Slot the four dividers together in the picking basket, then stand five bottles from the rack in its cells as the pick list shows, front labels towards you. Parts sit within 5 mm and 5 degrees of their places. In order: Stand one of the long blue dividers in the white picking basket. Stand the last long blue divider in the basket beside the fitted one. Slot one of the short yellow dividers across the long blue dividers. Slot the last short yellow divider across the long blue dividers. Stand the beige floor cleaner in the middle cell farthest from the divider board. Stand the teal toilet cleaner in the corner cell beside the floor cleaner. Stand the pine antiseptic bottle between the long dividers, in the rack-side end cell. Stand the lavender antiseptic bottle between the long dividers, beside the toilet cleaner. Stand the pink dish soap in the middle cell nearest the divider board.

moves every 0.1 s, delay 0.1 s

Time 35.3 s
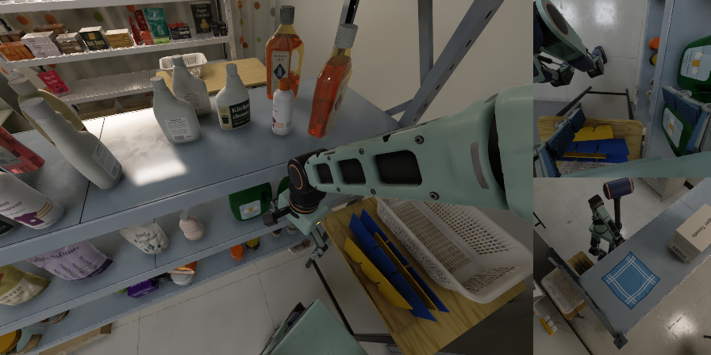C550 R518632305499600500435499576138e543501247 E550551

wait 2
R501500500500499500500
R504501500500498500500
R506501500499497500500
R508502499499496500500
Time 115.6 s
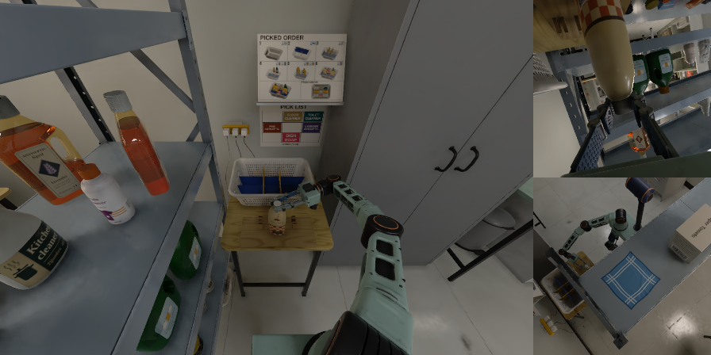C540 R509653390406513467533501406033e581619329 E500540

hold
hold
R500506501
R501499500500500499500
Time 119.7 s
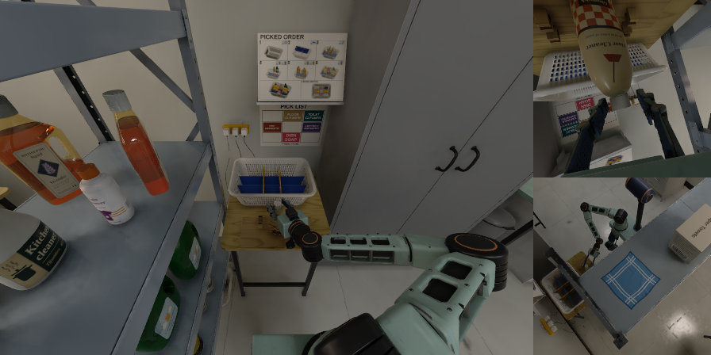C540 R510653387468534589406500466046e611600300 E500540

R500500500500500500460
hold
hold
hold
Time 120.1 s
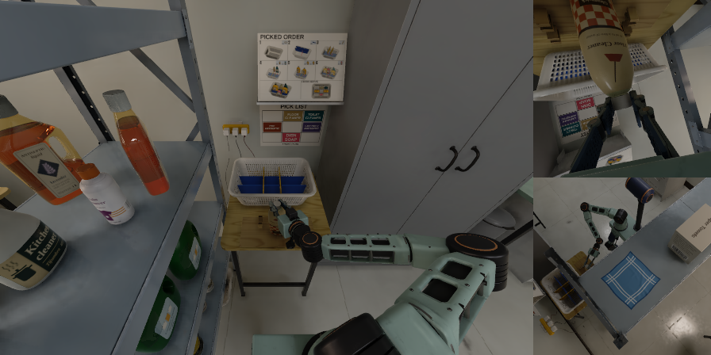C540 R510653387468534589406500466031e611600300 E500540

hold
hold
hold
hold
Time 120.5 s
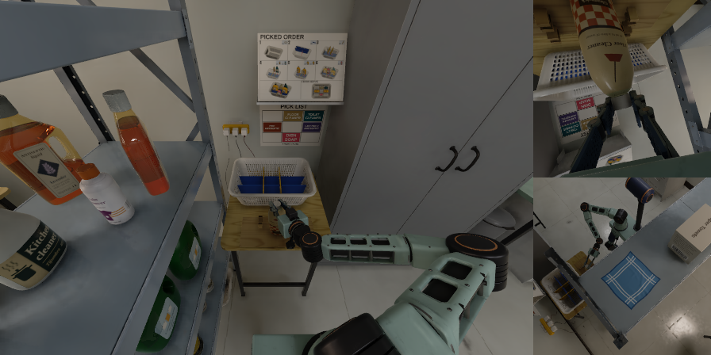C540 R510653387468534589406500466031e611600300 E500540

R500494499
R500485500
R500470504e501476501
R500460507501499500500
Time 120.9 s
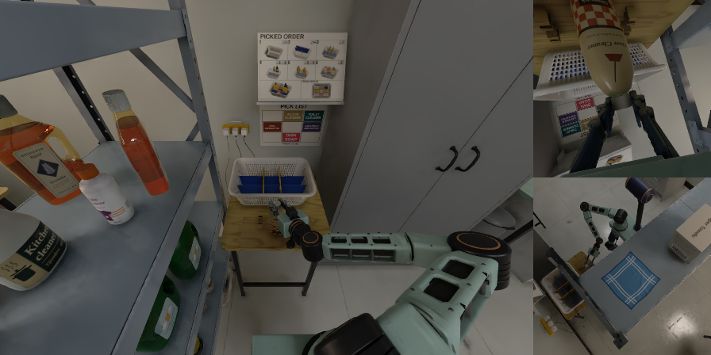C540 R510651387468534589406500466031e611597300 E500540

R499453511501498500500e500457498
R499451514501497500500e497453496
R500449517501497500500e495451493
R500449517501496500500e493453490
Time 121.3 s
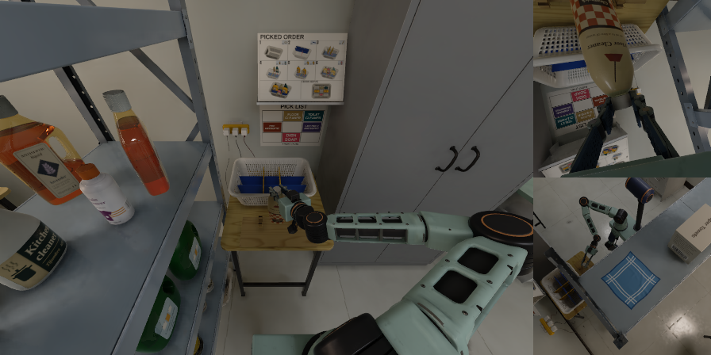C540 R509632392466534587407500464031e611579300 E500540

R499454519501496500500
R498460522502497500500
R498470529502498500500
R498480535501498500500e488489511
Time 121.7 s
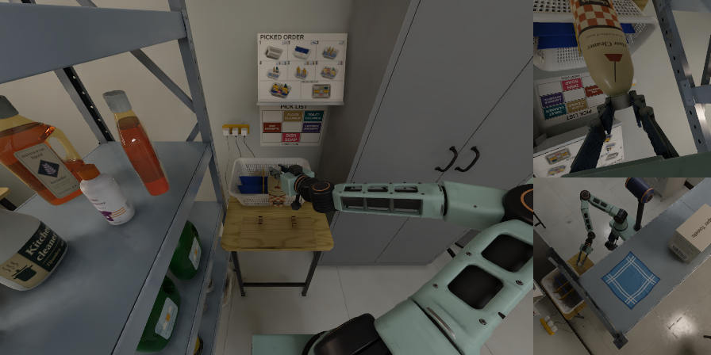C540 R509613400461534586409500459031e606559297 E500540

R498492541500497500500
R498500546
R498504549501498500500
R497507550501498500500e483514531
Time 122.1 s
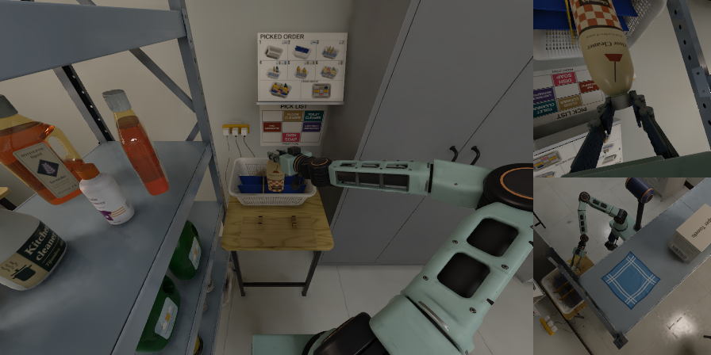C540 R507608418458534584411500455031e600556304 E500540

R498508550500498500500e480513531
R498508550e477511530
R498507550500499499500
R497508550501498499500
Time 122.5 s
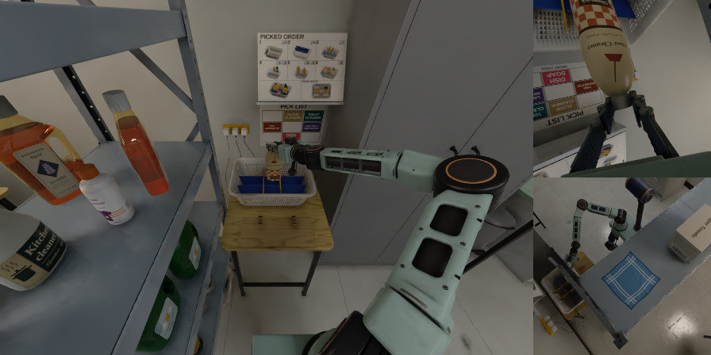C540 R506611441455534583412499452031e591561318 E500540

R498508550501498499500
R498509550500499500500
R498510547500499500500
R498513543
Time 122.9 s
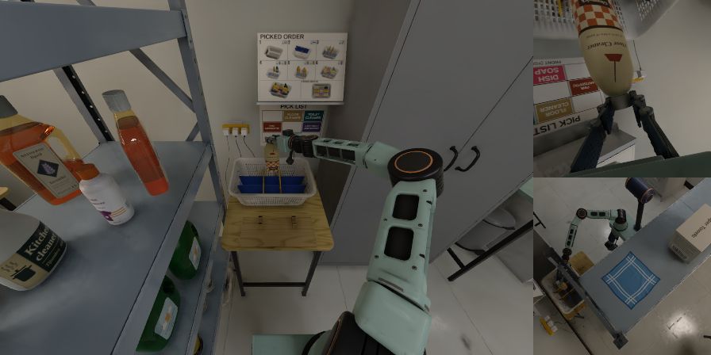C540 R504614463451533581414499448031e577565331 E500540

R500523529500500499500
R500530515
R501528505
R501520501
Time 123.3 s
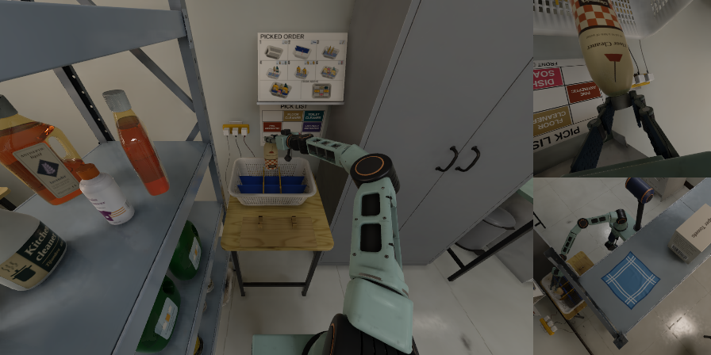C540 R503623476450534580415500447031e565576340 E500540

R501510499
hold
hold
hold
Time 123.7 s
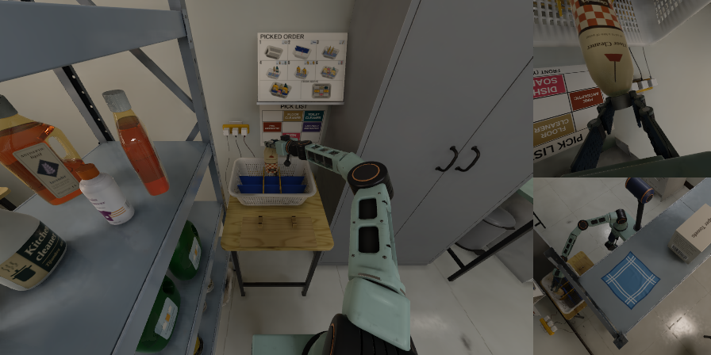C540 R504628477450533580415500448031e565581340 E500540

hold
hold
R502500499
R504503500501500501500
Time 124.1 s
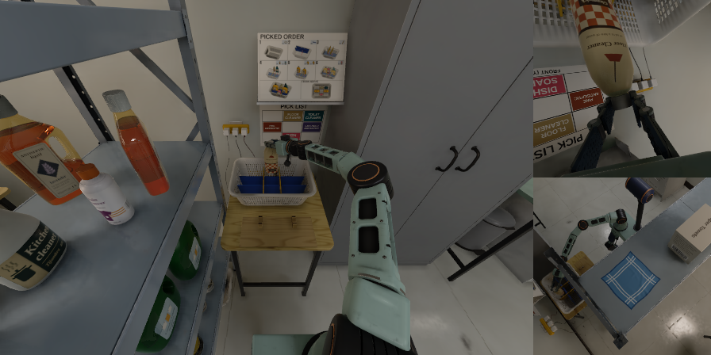C540 R504628477451534580415500448031e565581340 E500540

R504507501
R502511501
R501516500500500501500
R500521499
